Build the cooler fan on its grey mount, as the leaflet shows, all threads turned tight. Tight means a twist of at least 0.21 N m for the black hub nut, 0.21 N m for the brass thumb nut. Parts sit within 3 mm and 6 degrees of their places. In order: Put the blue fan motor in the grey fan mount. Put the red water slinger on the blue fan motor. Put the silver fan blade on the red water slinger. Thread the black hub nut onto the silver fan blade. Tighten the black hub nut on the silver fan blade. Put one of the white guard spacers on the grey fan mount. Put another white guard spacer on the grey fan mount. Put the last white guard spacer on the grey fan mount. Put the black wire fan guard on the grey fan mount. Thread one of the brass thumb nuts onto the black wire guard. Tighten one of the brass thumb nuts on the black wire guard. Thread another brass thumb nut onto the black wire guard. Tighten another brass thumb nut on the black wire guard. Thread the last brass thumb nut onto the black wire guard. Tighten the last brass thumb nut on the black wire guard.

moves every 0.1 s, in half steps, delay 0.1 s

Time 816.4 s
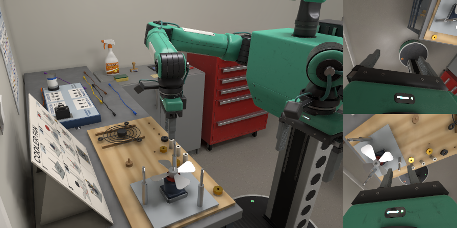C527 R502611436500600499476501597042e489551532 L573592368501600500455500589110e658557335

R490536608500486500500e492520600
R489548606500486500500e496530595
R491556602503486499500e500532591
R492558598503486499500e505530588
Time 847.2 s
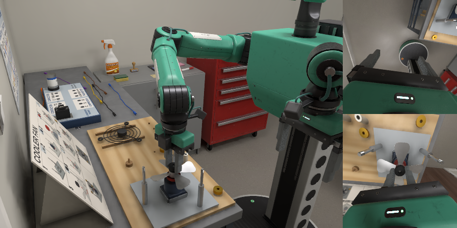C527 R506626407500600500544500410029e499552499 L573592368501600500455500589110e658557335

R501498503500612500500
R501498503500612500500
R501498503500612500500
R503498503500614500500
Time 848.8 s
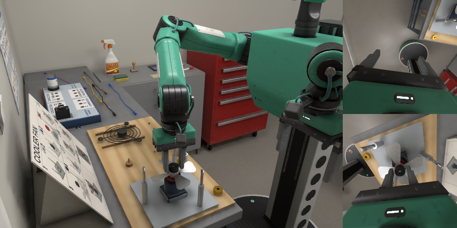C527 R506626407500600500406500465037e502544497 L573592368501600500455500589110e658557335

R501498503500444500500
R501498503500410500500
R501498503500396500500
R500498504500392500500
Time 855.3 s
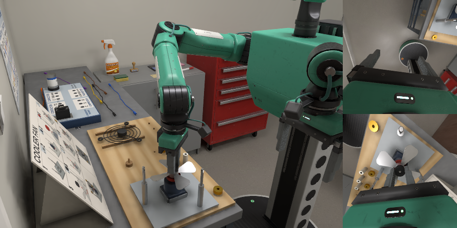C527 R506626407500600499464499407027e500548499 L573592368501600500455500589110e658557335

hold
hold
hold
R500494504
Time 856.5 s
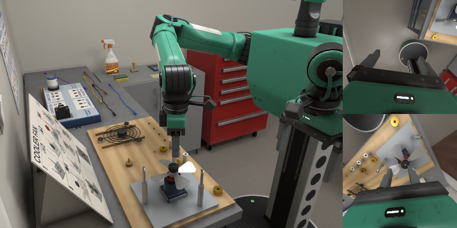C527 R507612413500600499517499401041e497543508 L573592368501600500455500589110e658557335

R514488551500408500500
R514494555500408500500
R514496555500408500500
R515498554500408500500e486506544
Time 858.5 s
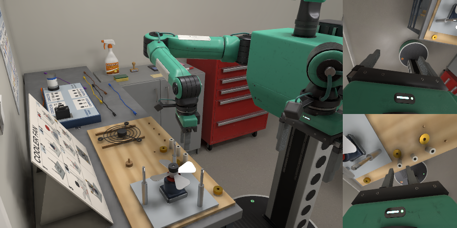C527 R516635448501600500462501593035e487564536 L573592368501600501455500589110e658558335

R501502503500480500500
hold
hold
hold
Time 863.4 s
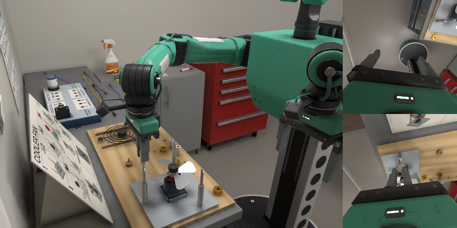C527 R485609396500600499453501588017e504557489 L573592368501600500455500589110e658558335

R501508503
R503508503
R503508503
R501508503
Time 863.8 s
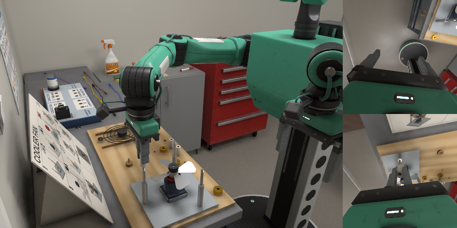C527 R485611396500600499453501588017e504558489 L573592368501600500455500589110e658558335

R501508503
R501508503
R501510503
R501510503
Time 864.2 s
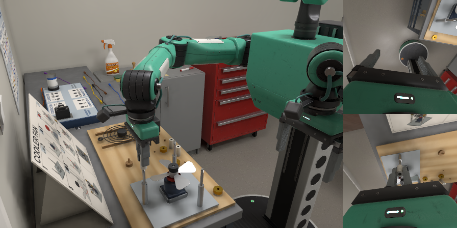C527 R485613396500600499453501588017e504559489 L573592368501600500455500589110e658558335

R503508503
R502508505
R500508504
R500512504
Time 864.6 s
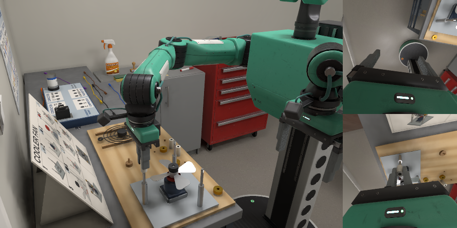C527 R485615396500600499453501588017e504560489 L573592368501600500455500589110e658558335

R501498503500500500500
hold
R501494503
hold
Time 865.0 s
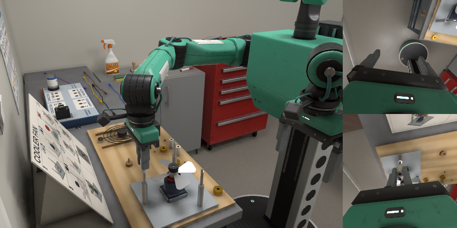C527 R485615396500600499453501588017e504560489 L573592368501600500455500589110e658558335

hold
hold
hold
R501500503503500499500
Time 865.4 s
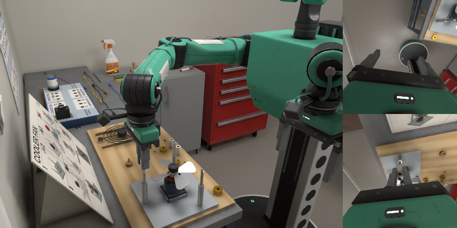C527 R485615396500600499453501588017e504560489 L573592368501600500455500589110e658558335

R502504505
R502508505
R500510504500502500500
R500510504
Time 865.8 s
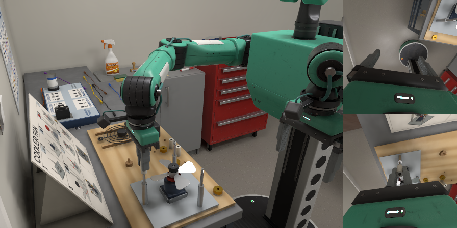C527 R485617396500600500454500589017e504561489 L573592368501600500455500589110e658558335

R501510503
R501510503
R503510503
R502510505
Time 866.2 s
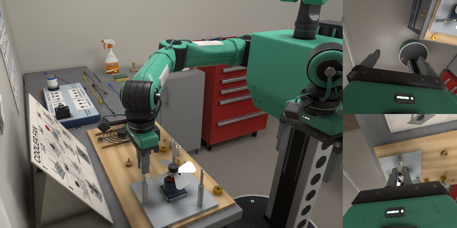C527 R485619396500600500454500589017e504562488 L573592368501600500455500589110e658558335

R500510504
R500510504
R501510503
R503510503
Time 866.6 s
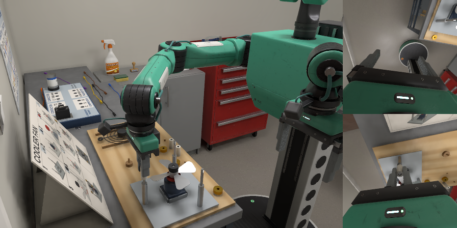C527 R485622396500600500454500589017e504563489 L573592368501600500455500589110e658558335

R503510503
R500508504
R500510504
R501510503
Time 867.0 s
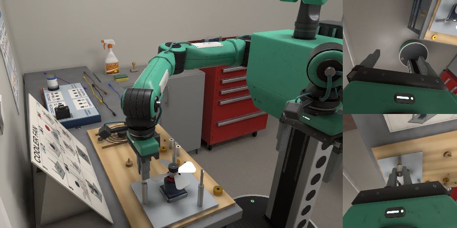C527 R485624396500600500454500589017e504565489 L573592368501600500455500589110e658558335

R503510503
R503506503
hold
hold
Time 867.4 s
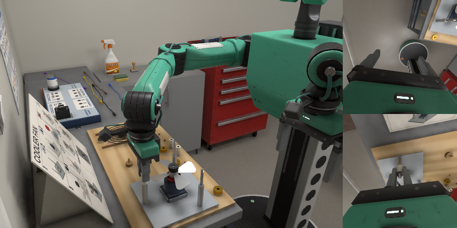C527 R485625396500600500454500589017e504565489 L573592368501600500455500589110e658558335

R501498503
hold
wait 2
R501498503499500502515
hold
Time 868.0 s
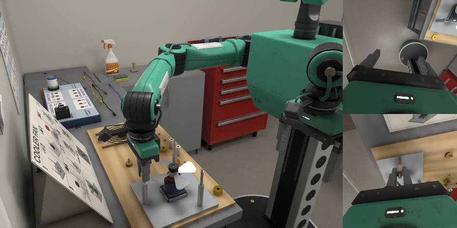C527 R485625396500600500454500589018e504565488 L573592368501600500455500589110e658558335

hold
hold
R500496504
R502480505501500498500
R502460505
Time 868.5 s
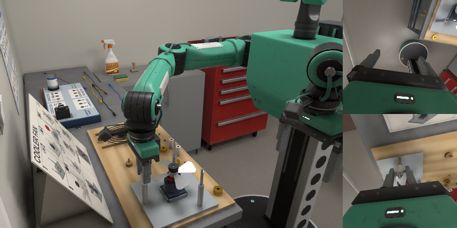C527 R485623396500600500454500589032e504565488 L573592368501600500455500589110e658558335

R508436516
R512422533
R524440564
R536472592498500499500
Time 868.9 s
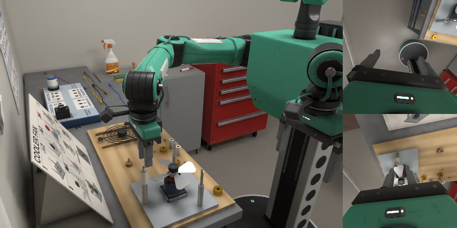C527 R489611405500600500454500589032e500557496 L573592368501600501455500589110e658558335

R542492610
R543496612
R545498611501498498500
R546502609
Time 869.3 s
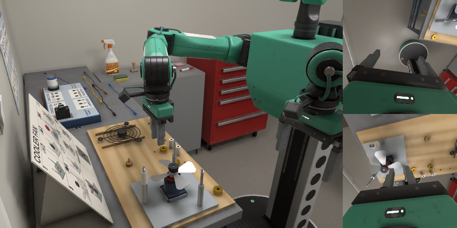C527 R497610428500600499453501588032e491555520 L573592368501600500455500589110e658558335

R545514607
R542530604e487510585
R538554593e490520578
R532574580500500500503
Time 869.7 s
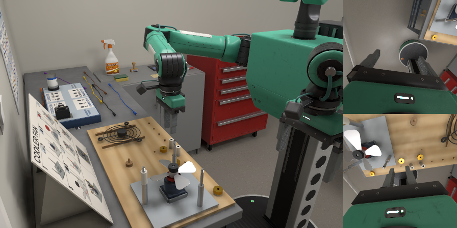C527 R505618448500600499453501588032e487557539 L573592368501600500455500589110e658558335

R529584568
R523580559
R518564546
R512544533
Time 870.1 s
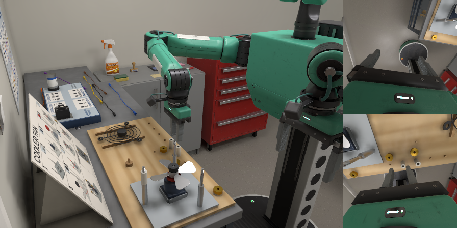C527 R510634459500600499453501588035e487565549 L573592368501600500455500589110e658558335

R508522518
hold
hold
hold
hold
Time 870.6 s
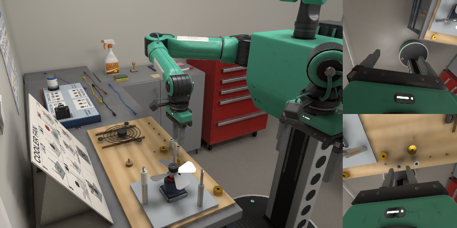C527 R510636461500600500453501588035e487567551 L573592368501600500455500589110e658558335

R502510501
R500524500500502500500
R500536500
R502538501
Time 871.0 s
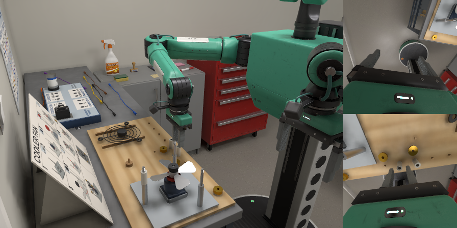C527 R510640460501600500454501589035e486569550 L573592368501600500455500589110e658558335

R503536503
R501528503e500510496
R501516503
hold
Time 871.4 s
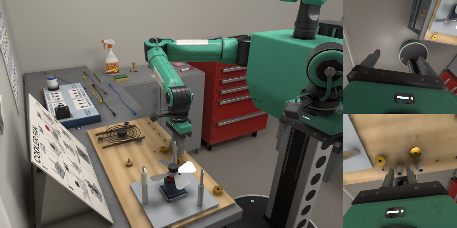C527 R510646460500600500454501589035e486572549 L573592368501600500455500589110e658558335

hold
R501498503500500500465
hold
hold
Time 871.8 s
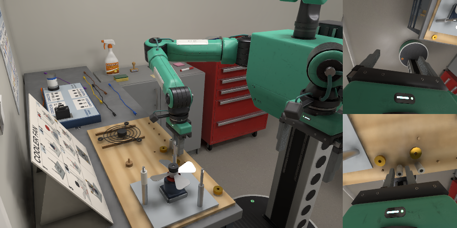C527 R510646460501600500454500589017e486572549 L573592368501600500455500589110e658558335

hold
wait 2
R502480501
R503458499
R504430491
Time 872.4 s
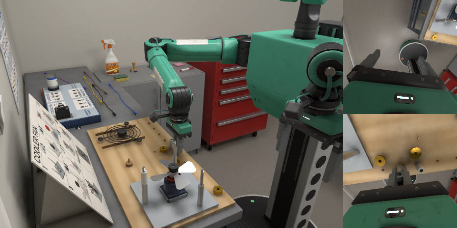C527 R510644460501600500454500589017e486570549 L573592368501600500455500589110e658558335

R506414479
R510406459
R514408443
R516408435e508450434
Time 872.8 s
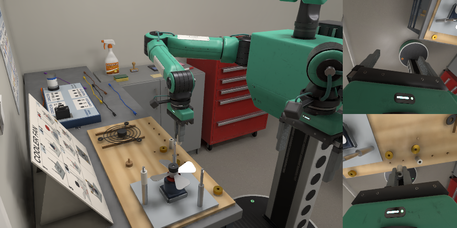C527 R512624452500600500454500589017e487561542 L573592368501600500455500589110e658558335

R516412435e511448435
R517420427
R520432415
R523454408
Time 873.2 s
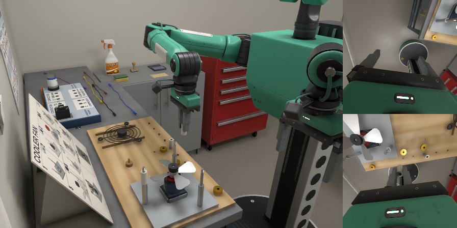C527 R516607435501600500454500589017e490551526 L573592368501600500455500589110e658558335

R524470400
R523482395
R524486393
R525488396497498501500
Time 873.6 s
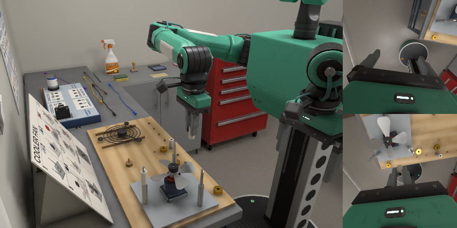C527 R521603413501600501454500589017e498550504 L573592368501600500455500589110e658558335

R524492400
R519508421
R513524447
R503528476
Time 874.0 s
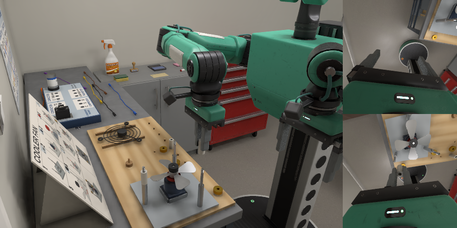C527 R525604395500600500453500588017e506552488 L573592368501600500455500589110e658558335

R500522496
R500516504
R501512503
hold
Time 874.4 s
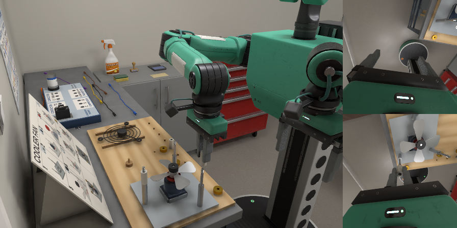C527 R525608394500600499453501588017e506554487 L573592368501600500455500589110e658558335

hold
R500498504
hold
hold
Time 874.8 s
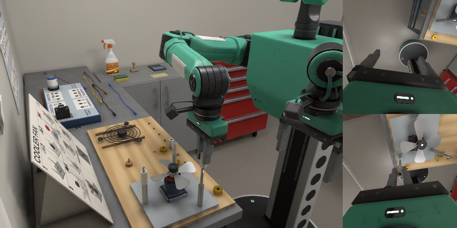C527 R525609394500600499453500588017e506554487 L573592368501600500455500589110e658558335

R500500504501500498500
R500504504501502498500
R500506504
R500506504
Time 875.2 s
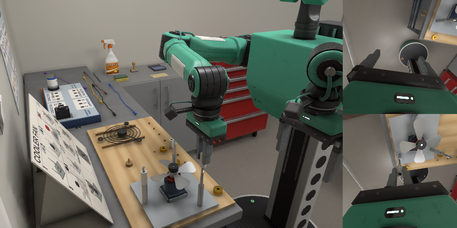C527 R525610395501600500454500589017e506555487 L573592368501600500455500589110e658558335

R500508504
R501508503
R503510503
R503510503
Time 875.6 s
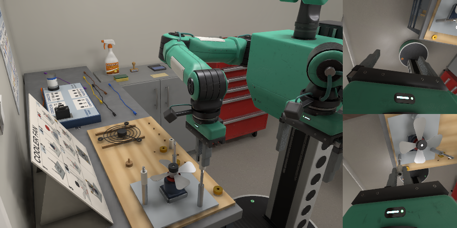C527 R525611395501600500454501589017e506556487 L573592368501600500455500589110e658558335

R500510504
R501508503
R501508503
R503510503
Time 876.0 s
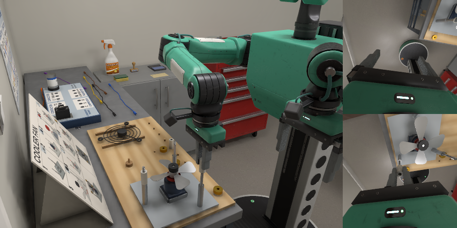C527 R525614395501600500454500589017e506557487 L573592368501600500455500589110e658558335

R501510503
R501512503
R501498503500500500500
hold
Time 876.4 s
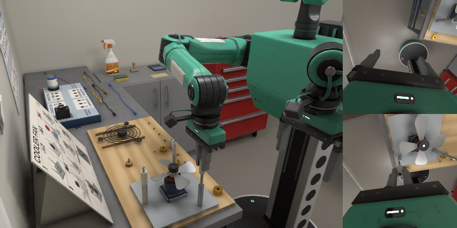C527 R525615395501600499454501589017e506557487 L574592368501600500455500589110e658558335

hold
hold
hold
hold
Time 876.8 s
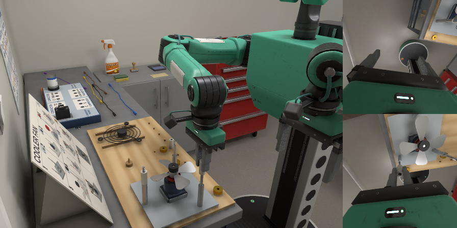C527 R525615395501600500454501589017e506557487 L573592368501600500455500589110e658558335

hold
R502502505
R503506503500498500500
R503510503
R502510505
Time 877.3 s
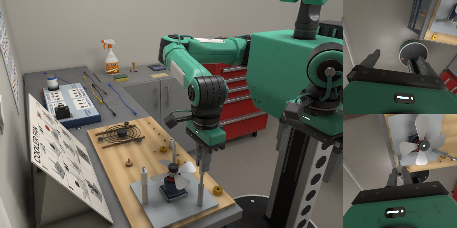C527 R525616395501600500453501588017e506558487 L573592368501600500455500589110e658558335

R502510505
R502512505
R502512505
R502512505
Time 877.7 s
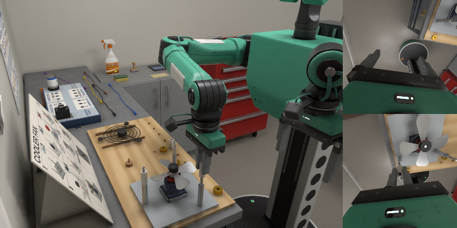C527 R525618395500600499453501588017e505559487 L573592368501600500455500589110e658558335

R502510505
R503510503
R503510503
R502512505
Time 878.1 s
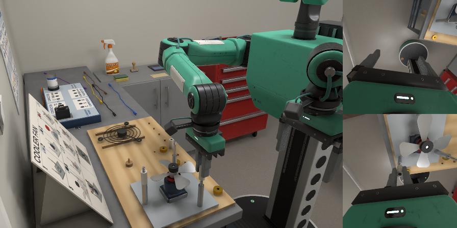C527 R525621395500600500453501588017e505561487 L573592368501600500455500589110e658558335

R502512505
R502510505
R502510505
R502510505
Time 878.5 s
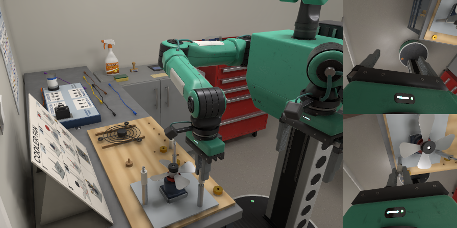C527 R525623395500600499453501588017e505562487 L573592368501600500455500589110e658558335

R502512505
R503510503
R503506503
R502502505
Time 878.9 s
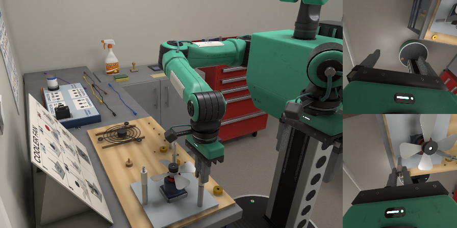C527 R525625395501600500453501588017e505563487 L573592368501600500455500589110e658558335

hold
hold
R501498503500500500500
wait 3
R501498503500500500515
hold
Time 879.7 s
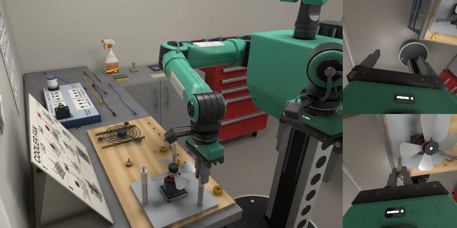C527 R525625395501600500453501588018e505563487 L573592368501600500455500589110e658558335

hold
hold
R500492504
R502476505
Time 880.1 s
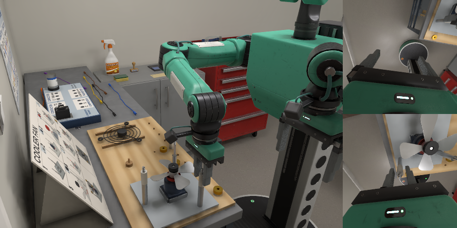C527 R525624395501600500453501588032e505563487 L573592368501600500455500589110e658558335

R501454509
R497432518
R491426537
R484448571
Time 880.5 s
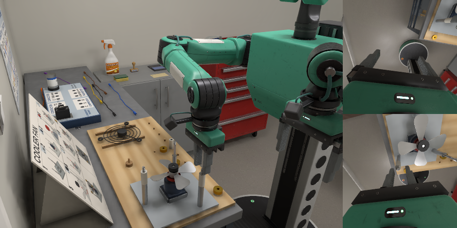C527 R524611400500600499453501588032e504556490 L573592368501600500455500589110e658558335

R475476598
R472494612
R472498612
R472500612
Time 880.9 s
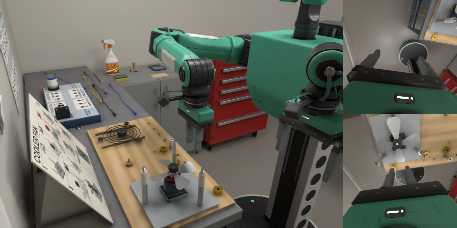C527 R518610420500600499453501588032e494554511 L573592368501600500455500589110e658558335

R474502611
R474510611e477502605
R473522608
R474540602
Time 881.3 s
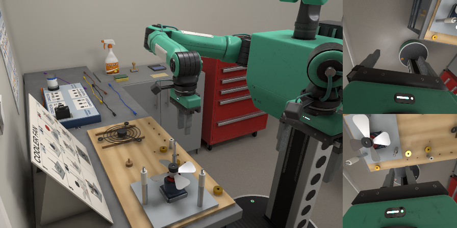C527 R512613444501600499453501588032e488555533 L573592368501600500455500589110e658558335

R476554596502500501503
R477566592
R480568587
R482566581
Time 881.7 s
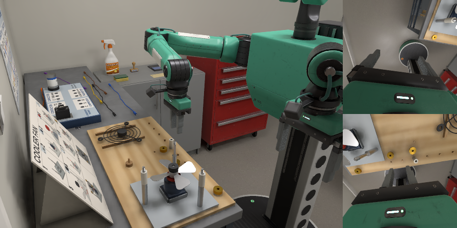C527 R507625461500600500453500588035e487563552 L573592368501600500455500589110e658558335

R484558571
R489544554
R492528536e505506530
R498512516e503500510
